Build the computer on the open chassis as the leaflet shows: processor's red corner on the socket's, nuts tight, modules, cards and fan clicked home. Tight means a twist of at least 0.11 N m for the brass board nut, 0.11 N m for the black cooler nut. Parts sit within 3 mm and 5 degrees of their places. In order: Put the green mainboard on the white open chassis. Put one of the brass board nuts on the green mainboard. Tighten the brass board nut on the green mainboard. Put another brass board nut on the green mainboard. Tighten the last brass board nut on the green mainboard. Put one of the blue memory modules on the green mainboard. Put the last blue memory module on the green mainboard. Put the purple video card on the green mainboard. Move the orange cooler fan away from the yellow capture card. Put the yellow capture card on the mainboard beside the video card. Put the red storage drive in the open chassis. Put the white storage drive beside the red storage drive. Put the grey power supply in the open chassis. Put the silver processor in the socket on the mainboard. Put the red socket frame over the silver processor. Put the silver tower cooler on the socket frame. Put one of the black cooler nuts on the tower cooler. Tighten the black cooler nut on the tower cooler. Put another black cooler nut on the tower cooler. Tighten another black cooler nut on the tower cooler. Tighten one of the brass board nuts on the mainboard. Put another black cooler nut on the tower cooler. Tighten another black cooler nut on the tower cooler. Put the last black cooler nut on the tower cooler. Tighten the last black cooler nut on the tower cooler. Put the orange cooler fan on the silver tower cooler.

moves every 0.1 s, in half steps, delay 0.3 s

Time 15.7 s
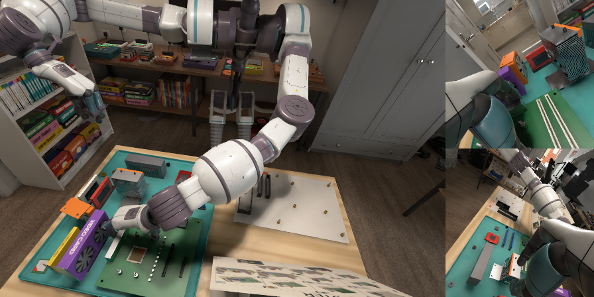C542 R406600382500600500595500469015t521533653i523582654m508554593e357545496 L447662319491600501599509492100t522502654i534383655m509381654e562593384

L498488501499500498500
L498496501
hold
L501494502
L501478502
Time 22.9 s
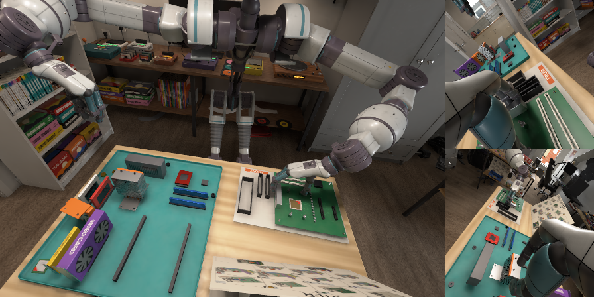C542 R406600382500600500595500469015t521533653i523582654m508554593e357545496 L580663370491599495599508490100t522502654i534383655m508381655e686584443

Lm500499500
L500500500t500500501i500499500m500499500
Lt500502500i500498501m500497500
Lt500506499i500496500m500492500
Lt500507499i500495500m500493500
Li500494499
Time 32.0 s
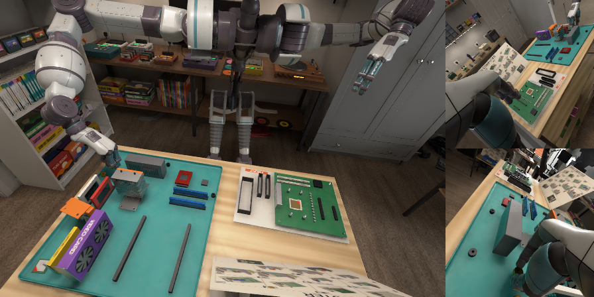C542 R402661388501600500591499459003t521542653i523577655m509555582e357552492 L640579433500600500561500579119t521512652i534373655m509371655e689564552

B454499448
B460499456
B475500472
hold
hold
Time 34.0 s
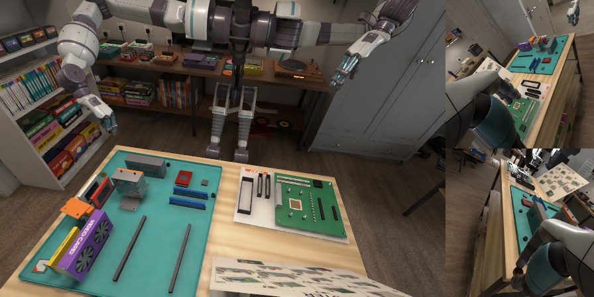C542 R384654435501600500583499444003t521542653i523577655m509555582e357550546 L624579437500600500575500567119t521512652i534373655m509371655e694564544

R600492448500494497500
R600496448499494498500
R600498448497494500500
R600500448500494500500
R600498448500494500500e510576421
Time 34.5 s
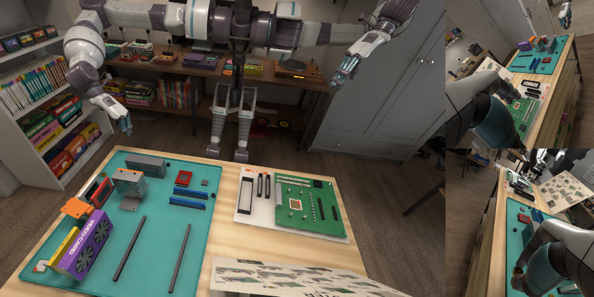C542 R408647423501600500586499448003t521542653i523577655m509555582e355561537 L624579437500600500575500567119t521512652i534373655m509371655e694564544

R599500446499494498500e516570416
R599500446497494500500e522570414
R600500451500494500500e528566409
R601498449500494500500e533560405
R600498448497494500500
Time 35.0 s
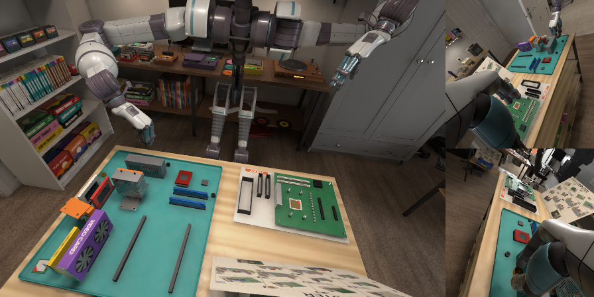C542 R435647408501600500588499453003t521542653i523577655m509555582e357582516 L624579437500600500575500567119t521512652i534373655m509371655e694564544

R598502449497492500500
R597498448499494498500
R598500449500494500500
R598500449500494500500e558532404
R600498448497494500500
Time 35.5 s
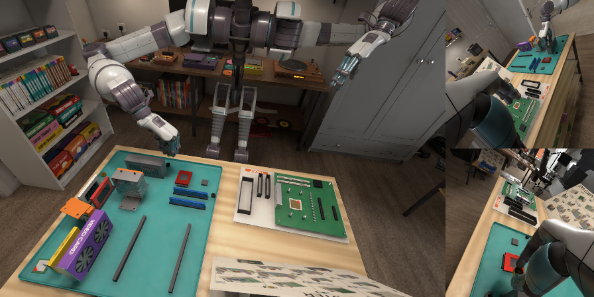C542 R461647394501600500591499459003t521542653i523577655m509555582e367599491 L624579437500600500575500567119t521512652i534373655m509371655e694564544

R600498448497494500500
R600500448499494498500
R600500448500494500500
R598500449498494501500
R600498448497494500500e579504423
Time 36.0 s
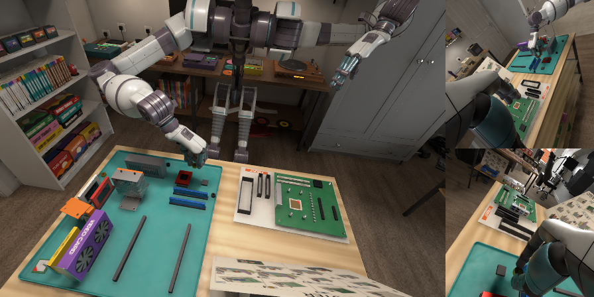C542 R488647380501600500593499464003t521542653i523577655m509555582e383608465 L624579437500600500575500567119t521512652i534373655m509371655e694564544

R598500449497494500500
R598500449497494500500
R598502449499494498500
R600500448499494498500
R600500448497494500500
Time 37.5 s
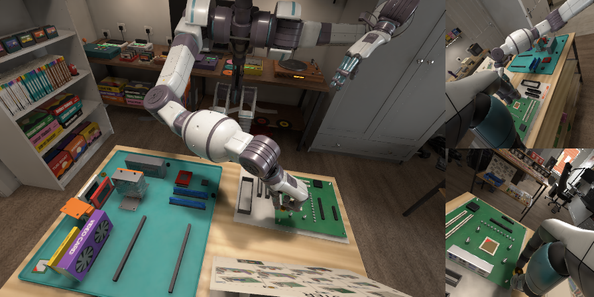C542 R564651341501600501598499480003t521542653i523577655m509555582e455608418 L624579437500600500575500567119t521512652i534373655m509371655e694564544

R497518500
hold
R500500500
hold
hold
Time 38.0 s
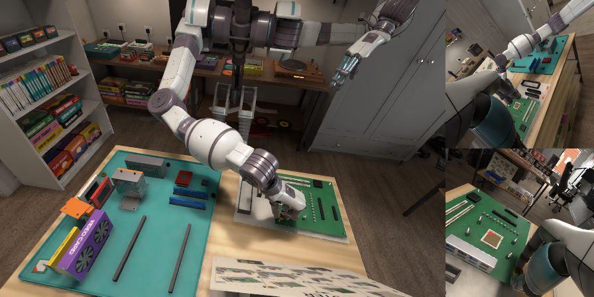C542 R564660340501600500598499481003t521542653i523577655m509555582e457612420 L624579437500600500575500567119t521512652i534373655m509371655e694564545

hold
R500502500
R500508500
R500512500
R500512500
R499510498
R499510498
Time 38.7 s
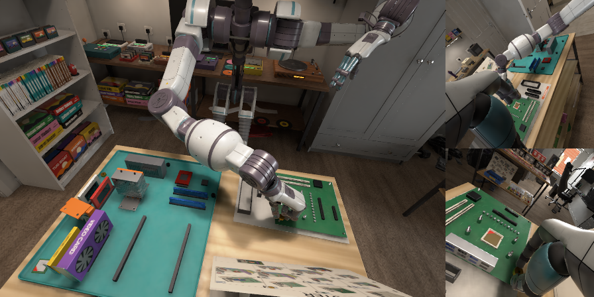C542 R564661340501600500598499481003t521542653i523577655m509555582e457612420 L624579437500600500575500567119t521512652i534373655m509371655e694564545

R500510500
R500510500
R500508500
Rt500504499
R500502500
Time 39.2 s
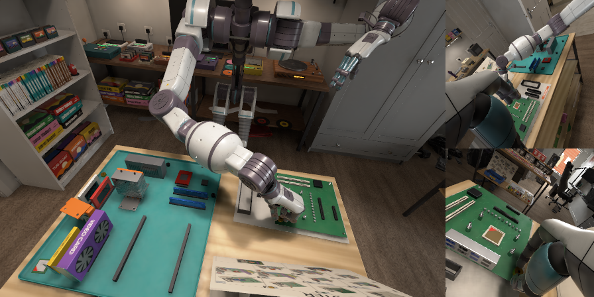C542 R564664340501600500598499481003t521542653i524577655m509555582e457614420 L624579437500600500575500567119t521512652i534373655m509371655e694564545

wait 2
Rt500503499i500498499
Rt500501500i500499500
Rt500499500i500501500
Ri500501500
Rt500499500i500501500
Rt500499500i500502500
Rt500495500i499505500
Rt500493500i499506500m500500503
Ri499504500m500501505
Rt500497500i500501500m500500505
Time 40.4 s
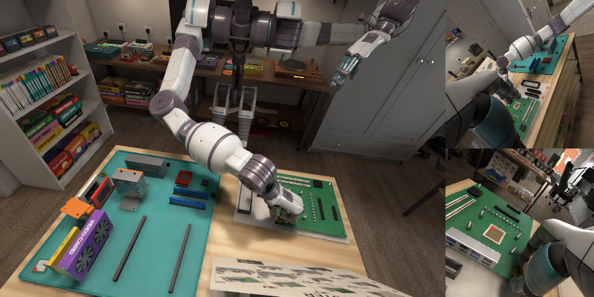C542 R564665340501600500598499481006t521539654i524578655m509555582e457614421 L624579437500600500575500567119t521512652i534373655m509371655e694564545

Rm500501505
Rm500500503
R498500501501500504500m500500503
R494500502503500510500m500500503
R490498503502500512500
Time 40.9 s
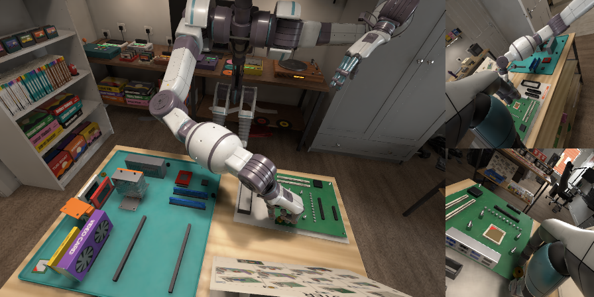C542 R564665340501600500598499481016t521533654i523583655m509555588e457614421 L624579437500600500575500567119t521512652i534373655m509371655e694564545

R490498503501500507500m500500502
R489498499
R487500487m500499501
R483500483
R477500482i500495499
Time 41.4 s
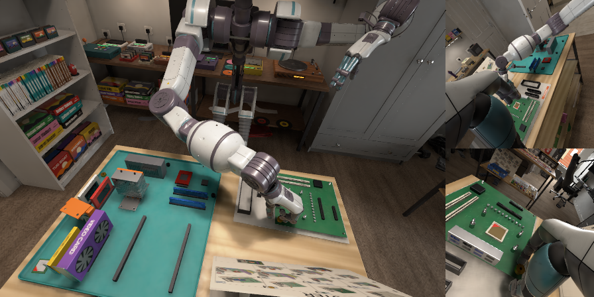C542 R562665341495600501598505481016t521533654i523584655m509555592e458612420 L624579437500600500575500567119t521512652i534373655m509371655e694564545

R470502489i500493499
R463502500i500491499
R466502515i501491499
R479500531i501492499
R495500538i500497499e468506509
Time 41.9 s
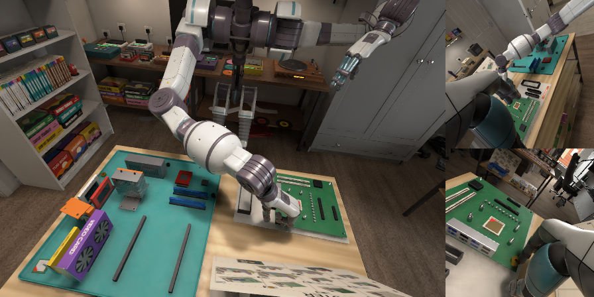C542 R558665337495600501598505481018t521533654i522588655m509554593e457611419 L624579436500600500575500567119t521512652i534373655m509371655e694564545

R511500535i500502500
R523500525i499504500
R533500509
R533500496
R525500487
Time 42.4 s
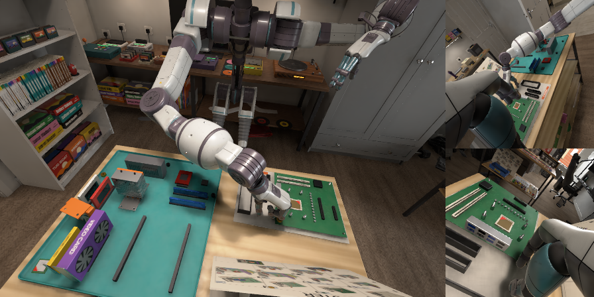C542 R555665345495600501598505480014t521533654i523580654m509554593e449614422 L624579437500600500575500567119t521512652i534373655m509371655e694564545

R517500480
R509500477
R498500473i499502501
R490500472
R481502477
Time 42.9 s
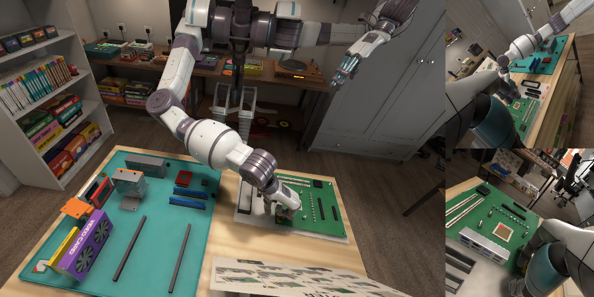C542 R561665344495600502598505481014t521533654i523581654m509554593e455613420 L624579437500600500575500567119t521512652i534373655m509371655e694564544

R476502484500502500500
R468502490i500495499
R463500500i501493499
R466502515i501492499
R479502531i501493499
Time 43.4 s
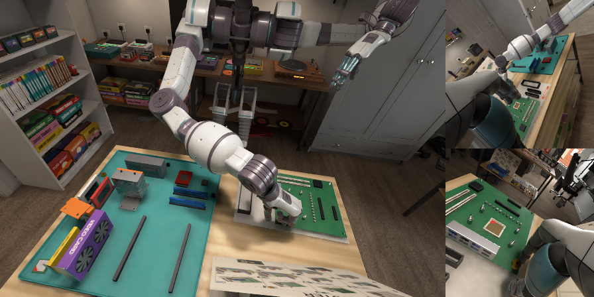C542 R560665338495600501598505480018t521533654i522588656m509554593e458611419 L624579436500600500575500567119t521512652i534373655m509371655e694564544

R494502539i501496499e468506511
R511500535i500500499
R522500523i499502500
R532502510i499503501
R530500496
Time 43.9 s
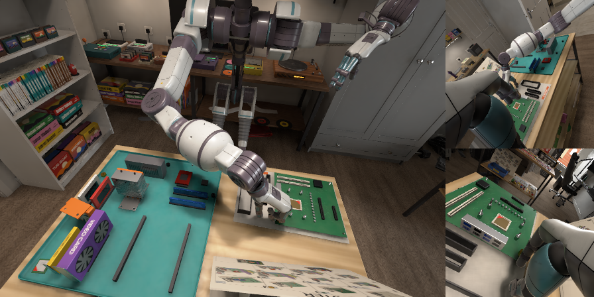C542 R553665343495600501598505480014t521533654i523580655m509554593e449613422 L624579437500600500575500567119t521512652i534373655m509371655e694564545

R525500487i500501500
R517500480
R508498475i499504500
R498498473
R491500474i499501500
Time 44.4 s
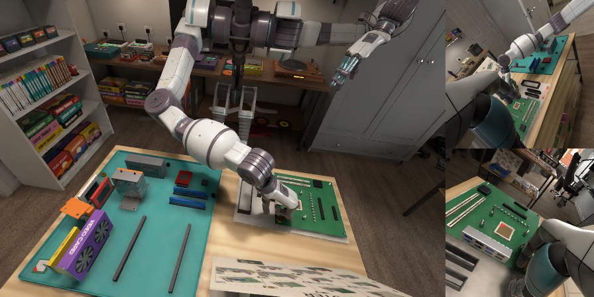C542 R560665345495600502598506480014t521533654i523580655m509554593e454613421 L624579437500600500575500567119t521512652i534373655m509371655e694564544

R482502476
R475500482
R468500490i500495500
R463502500i500493499
R466502513i501491499
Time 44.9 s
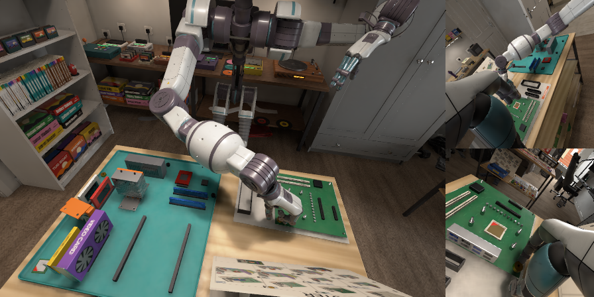C542 R561665339495600502598505481017t521533654i522588655m509554593e458611419 L624579437500600500575500567119t521512652i534373655m509371655e694564545

R478502529i501491498
R494500539e466506510
R510500536i500499500
R522500523i499503501
R532502510
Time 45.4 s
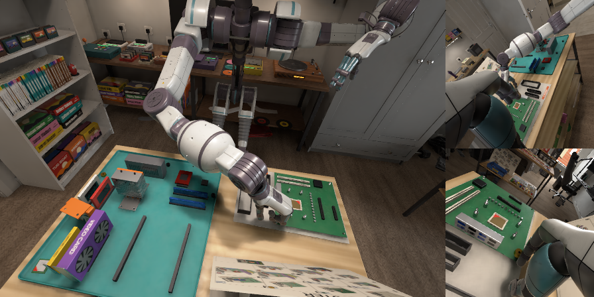C542 R553665340495600501598505480014t521533654i523581655m509554593e451613421 L624579436500600500575500567119t521512652i534373655m509371655e694564544

R531500497i500502500
R525500487i500501500
R517498480
R509498477
R498500473i499503500
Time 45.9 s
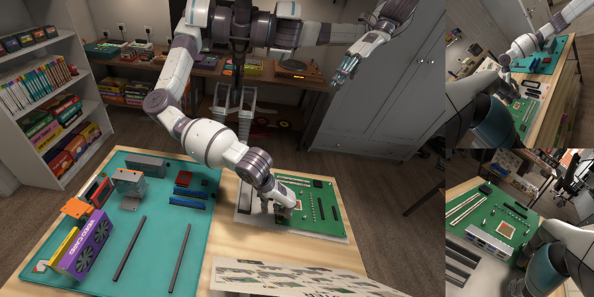C542 R560665345495600502598506480014t521533654i523581655m509554593e454613421 L624579437500600500575500567119t521512652i534373655m509371655e694564544

R490500472i499501500
R482502476
R476502481i499496499
R468502490i500495499
R464500501i500493499
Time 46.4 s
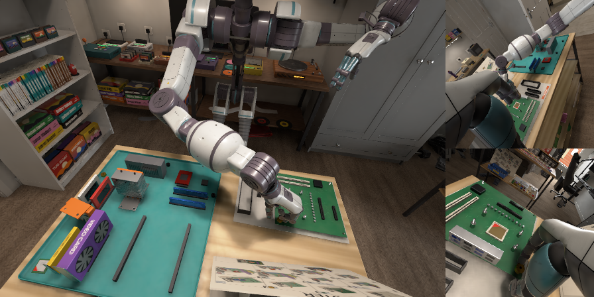C542 R561665340495600502598505481017t521533654i523587655m509554593e458612419 L624579437500600500575500567119t521512652i534373655m509371655e694564545

R468500509i500492499
R482500507i500492499
Ri500496499
Ri500501500
hold
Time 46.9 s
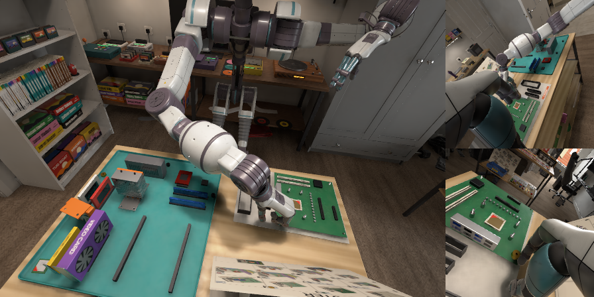C542 R554665338495600501598505480015t521533654i523583655m509554593e453612420 L624579436500600500575500567119t521512652i534373655m509371655e694564544

Ri499503501
R498500501i500502500
R494500515
R494502531
R504502536e477506506
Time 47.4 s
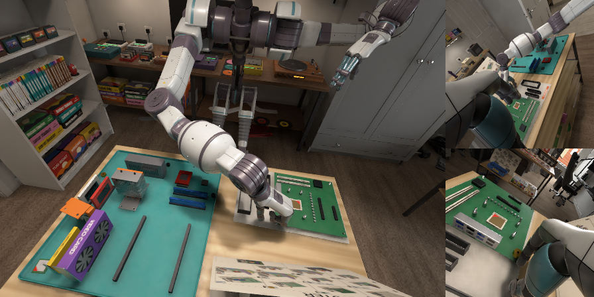C542 R554665338495600501598505480015t521533654i523582655m509554593e453612420 L624579437500600500575500567119t521512652i534373655m509371655e694564545

R516500531
R527500517
R534500503
R532500491
R523500484
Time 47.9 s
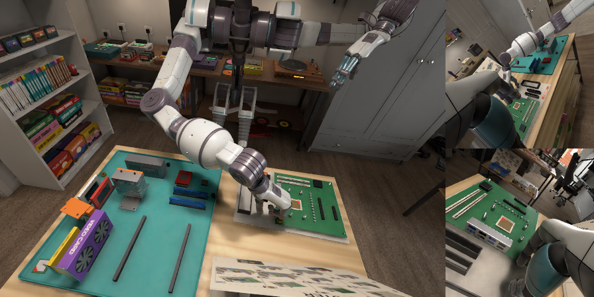C542 R554665345495600501598505480015t521533654i523583654m509554593e449613422 L624579437500600500575500567119t521512652i534373655m509371655e694564544

R513500478
R502500475i499501501
R494500474
R487500475
R478502480
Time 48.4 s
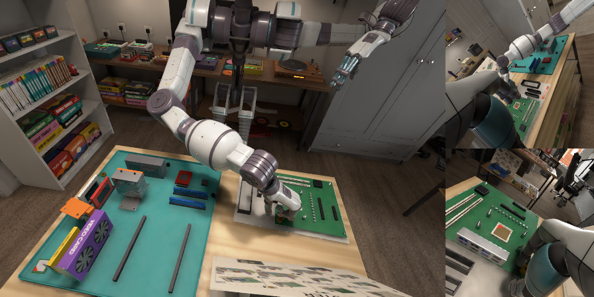C542 R562665343495600502598505480015t521533654i524583654m509554593e456613420 L624579437500600500575500567119t521512652i534373655m509371655e694564544

R473502486i500495499
R465502495i500493499
R463502505i500492498
R471502522i500492498
R485500536i500495498e462506511
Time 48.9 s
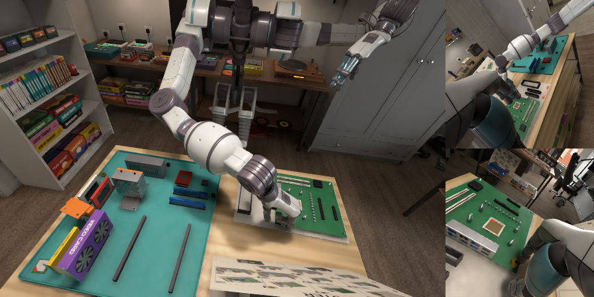C542 R559665337495600502598505480018t521533654i522588656m509554593e457611419 L624579436500600500575500567119t521512652i534373655m509371655e694564544

R502500537i500501500
R516500531i499503501
R528500518
R533500501
R531500490
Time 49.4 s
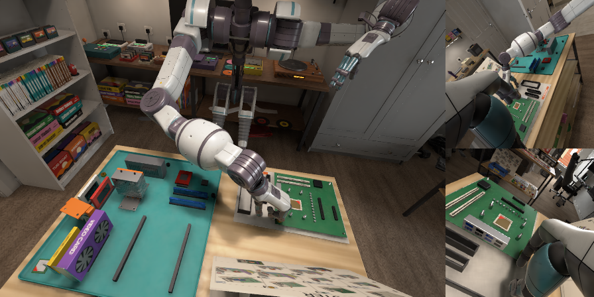C542 R553665343495600501598505480013t521533654i523579654m509554593e449613422 L624579437500600500575500567119t521512652i534373655m509371655e694564544

R523500484i500501500
R513500478
R502500475i499503500
R493500472i499502500
R487500475
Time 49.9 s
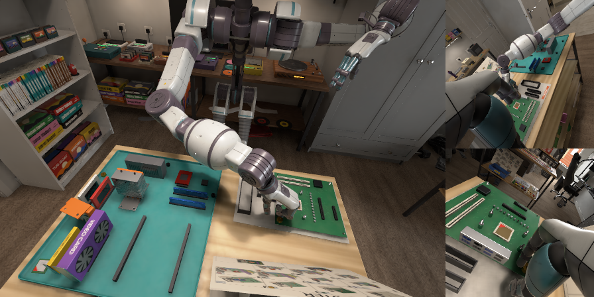C542 R561665344495600502598505480014t521533654i523581655m509554593e456613420 L624579437500600500575500567119t521512652i534373655m509371655e694564544

R479502478i500497499
R472502485i500495499
R465500495i500494499
R464500507i501492499
R471502522i501492499
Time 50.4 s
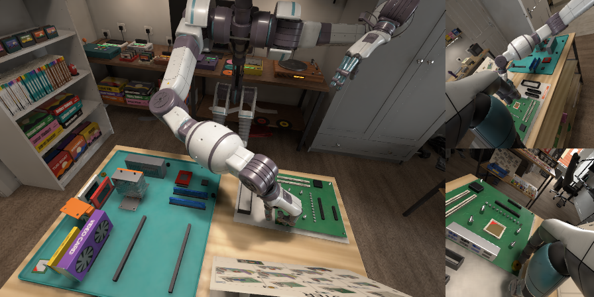C542 R560665338495600502598505480017t521533654i522588655m509554593e458612419 L624579437500600500575500567119t521512652i534373655m509371655e694564544

R484502534i500494499e463506512
R502500537i500499500
R517498530i499502501
R528502518
R534500503i500502500
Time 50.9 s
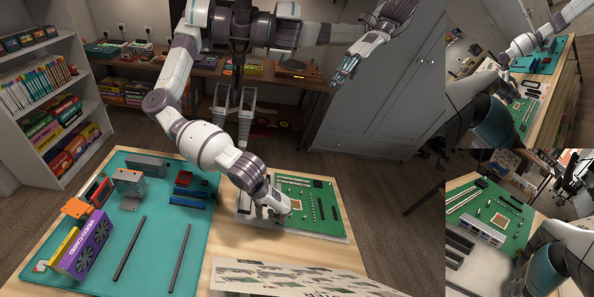C542 R553665341495600501598505480014t521533654i523580654m509554593e450613421 L624579437500600500575500567119t521512652i534373655m509371655e694564544

R529500491
R521500482
R513500478i499502500
R502500475
R493500472i498502501
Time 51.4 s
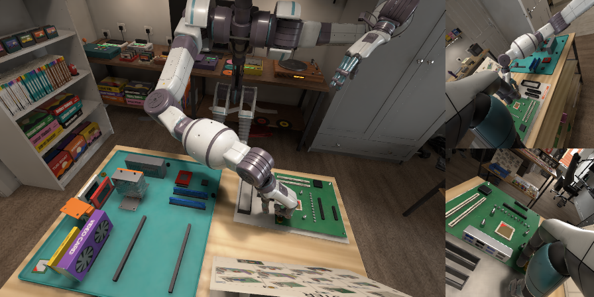C542 R560665345495600502598506480014t521533654i523581655m509554593e453613421 L624579437500600500575500567119t521512652i534373655m509371655e694564545

R487500475i499499500
R479500478
R472502485i500495499
R465502495i500494499
R464502507i501493499
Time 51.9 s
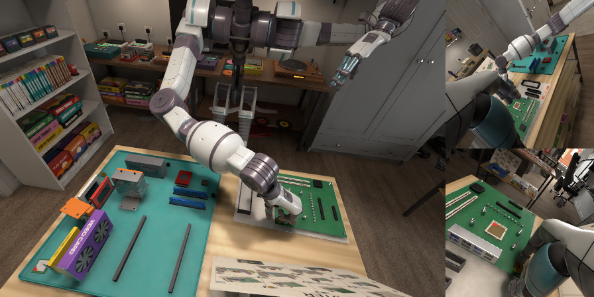C542 R561665339495600502598505481017t521533654i522588656m509554593e458612419 L624579437500600500575500567119t521512652i534373655m509371655e694564545

R472500523i501492499e462504508
R484500534
R501500536i500499500
R516502531i500502500
R515500518
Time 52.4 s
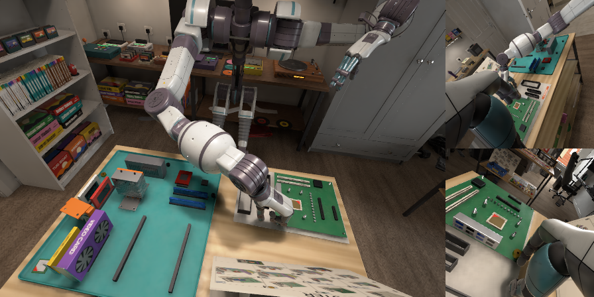C542 R553665340495600501598505480014t521533654i523581655m509554593e450613421 L624579436500600500575500567119t521512652i534373655m509371655e694564544

hold
hold
R500500500
R501500502
R514500501
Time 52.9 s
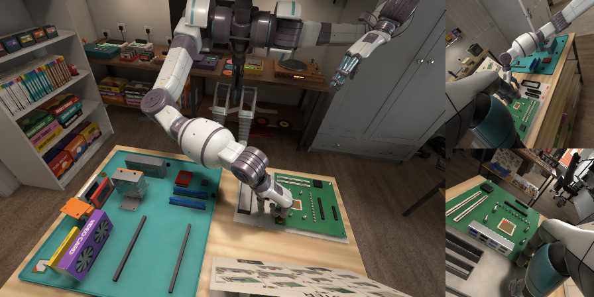C542 R555665346495600501598505480015t521533654i523582655m509554593e449614422 L624579437500600500575500567119t521512652i534373655m509371655e694564545

R527500498
R531500490
R523500484
R513500478i499501500
R502500475
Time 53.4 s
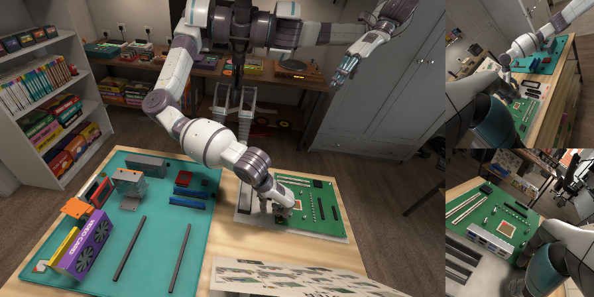C542 R558665346495600501598505480015t521533654i523582655m509554593e451614422 L624579437500600500575500567119t521512652i534373655m509371655e694564544

R494500474
R487500475
R478500480498500501500
R472500485i500495500
R465502495
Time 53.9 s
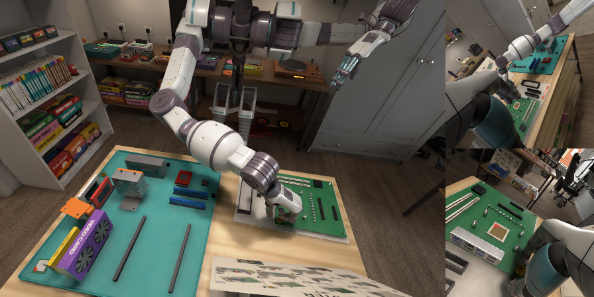C542 R562665341495600502598505481016t521533654i523586655m509554593e458612420 L624579437500600500575500567119t521512652i534373655m509371655e694564545

R463502505i501492499e464500507
R471502522i501491498
R484500537i501492498
R504500539i500500499
R516500531i499502501
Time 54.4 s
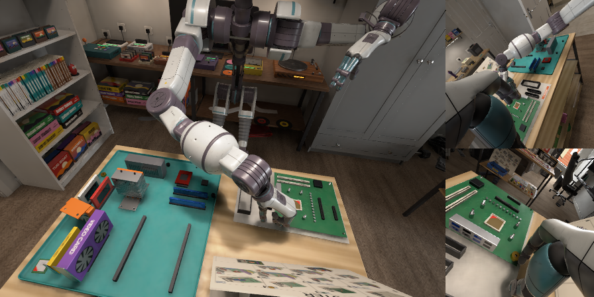C542 R555665338495600501598505480017t521533654i522586656m509554593e454612420 L624579436500600500575500567119t521512652i534373655m509371655e694564544

R527500517i499503501
R533502501
R531500490i500501500
R521500485
R513498478
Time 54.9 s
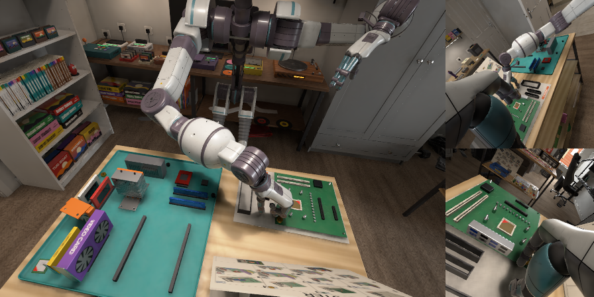C542 R556665346494600501598506480015t521533654i523582655m509554593e450614422 L624579437500600500575500567119t521512652i534373655m509371655e694564545

R504500473i499503500
R495500473
R485500473
R478500480
R473500486i500495499
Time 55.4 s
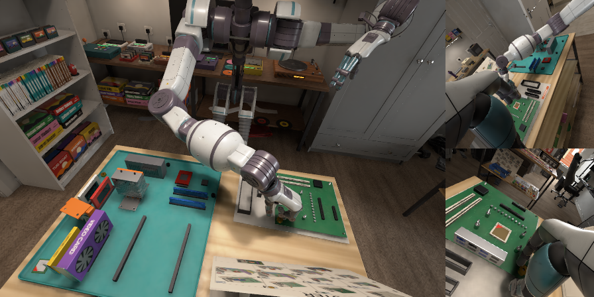C542 R562665342495600502598506481016t521533654i523584655m509554593e457613420 L624579437500600500575500567119t521512652i534373655m509371655e694564545

R465502495i500493499e476496502
R463502505i500492499e465498505
R468502521i501489499
R483502535
R502500537i500499500
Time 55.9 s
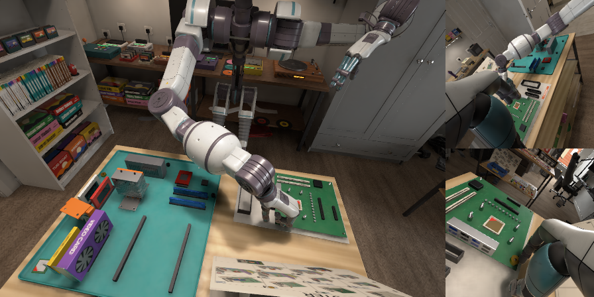C542 R557665337495600501598505480019t521533654i522590655m509554593e456611419 L624579436500600500575500567119t521512652i534373655m509371655e694564545

R517498530i500502500
R530500517
R534500503i500502500
R529502491
R520500483
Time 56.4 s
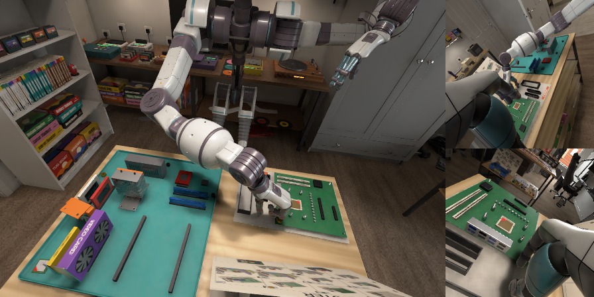C542 R555665345495600501598505480014t521533654i523581655m509554593e449614422 L624579437500600500575500567119t521512652i534373655m509371655e694564545

R512498480
R504498476
R494500471i498503501
R487500469
R478504474i498499500
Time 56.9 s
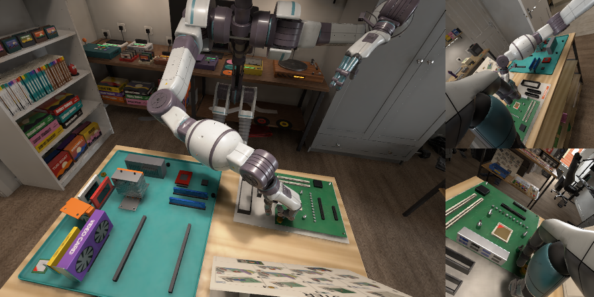C542 R562665343494600502598506481014t521533654i524581654m509554593e457613420 L624579437500600500575500567119t521512652i534373655m509371655e694564545

R470504483i499496499
R466502497i500495499
R464500510i500493499e464500507
R472500523i500493499
R485500536i500494499
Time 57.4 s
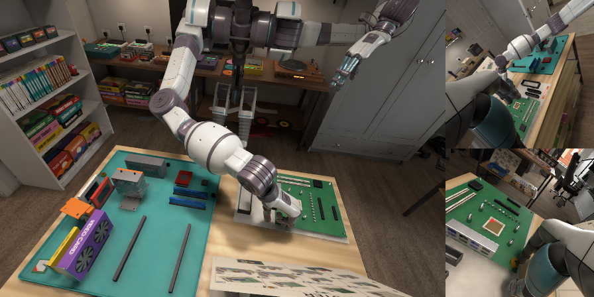C542 R559665337495600501598506481018t521533654i522588656m509554593e458611419 L624579436500600500575500567119t521512652i534373655m509371655e694564544

R504502536i500499500
R517500530i500501500
R527500517i500502500
R531500503
R529500491
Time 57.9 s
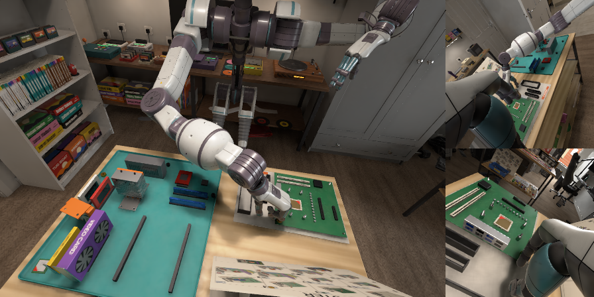C542 R553665343495600501598505480014t521533654i523581655m509554593e449613422 L624579437500600500575500567119t521512652i534373655m509371655e694564545

R523500484
R515500477i499504501
R504500473i498504501
R494500474
R485500473
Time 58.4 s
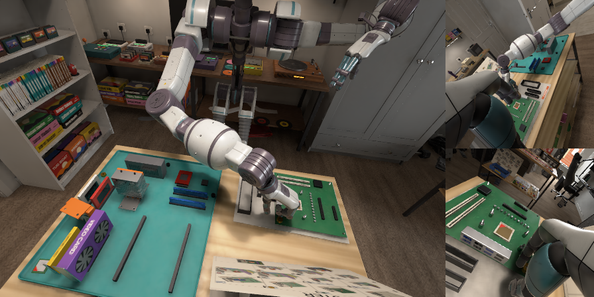C542 R561665344494600502598506481014t521533654i524580654m509554593e455613421 L624579437500600500575500567119t521512652i534373655m509371655e694564544

R479502478
R472500485i500495499
R466500494i500494499
R463500502i501492498e465498505
R475502508i501491498
